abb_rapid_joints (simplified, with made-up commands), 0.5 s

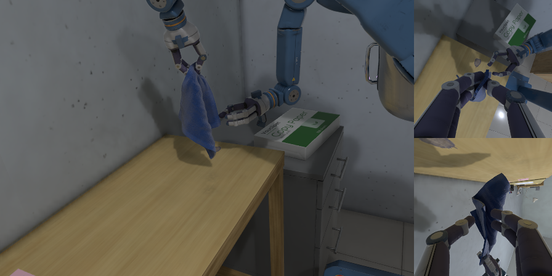R joints 112 -5 108 131 -83 94, 590 -17 268, 60 79 -11, -80 60 1, 28, tips 0 -23 146, 12 21 147, -12 22 147. L joints 136 -9 64 33 -71 18, 646 50 436, -1 -42 -91, -93 -34 16, 0, tips 0 5 146, 12 -6 147, -12 -5 147. Torso joints 700. Camera 156 868 664, 46 -78 -42, -88 -46 -11
T_ROB_R: MoveAbsJ [112.1,-5.0,108.1,131.3,-83.3,93.7], v10, fine, tool0;
T_ROB_R: g_MoveTo 27.6;
T_ROB_R: Set_thumb [0.0,-23.0,145.8];
T_ROB_R: Set_index [11.5,21.4,146.9];
T_ROB_R: Set_middle [-11.5,22.0,146.7];
T_ROB_L: MoveAbsJ [136.1,-9.1,63.9,32.8,-71.3,17.5], v10, fine, tool0;
T_ROB_L: g_MoveTo 0.0;
T_ROB_L: Set_thumb [0.0,5.4,146.4];
T_ROB_L: Set_index [11.5,-5.5,147.2];
T_ROB_L: Set_middle [-11.5,-5.2,147.0];
Set_torso [700.0];

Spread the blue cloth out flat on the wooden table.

T_ROB_R: MoveAbsJ [111.1,-10.1,103.7,136.0,-82.2,96.7], v80, fine, tool0;
T_ROB_R: g_MoveTo 24.1;
T_ROB_R: Set_thumb [0.0,-20.7,144.6];
T_ROB_R: Set_index [11.5,20.3,146.3];
T_ROB_R: Set_middle [-11.5,20.3,147.1];
T_ROB_L: MoveAbsJ [136.1,-9.2,63.9,32.8,-71.3,17.5], v10, fine, tool0;
T_ROB_L: Set_thumb [0.0,-20.8,130.5];
T_ROB_L: Set_index [11.5,14.4,137.2];
T_ROB_L: Set_middle [-11.5,14.6,137.2];
